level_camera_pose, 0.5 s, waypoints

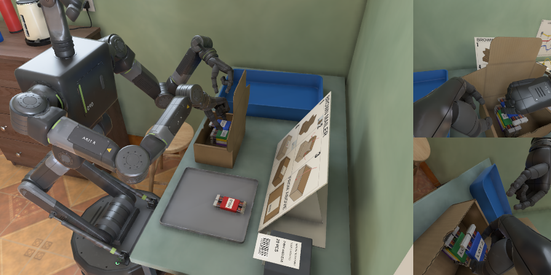R 23 734 978, 46 87 -15, 30 1 95, 28, tips 15 16 124, 15 73 125, 6 45 63, -10 43 56, -22 42 51. L 26 659 1095, -10 74 -67, -95 14 29, 15, tips 15 -26 125, 15 -68 125, 6 -44 74, -10 -40 66, -21 -39 60. Base. Camera 1617, -3 63 77, 100 5 0
R506684495546587485530501595028t500500500i500500500m500500500r500500500l500500500 L507665524490574433405514529015t500500500i500500500m500500500r500500500l500500500 B500500500

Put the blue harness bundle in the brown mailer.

R506693494546587485530501595028t500499500i500501500 Li499500500
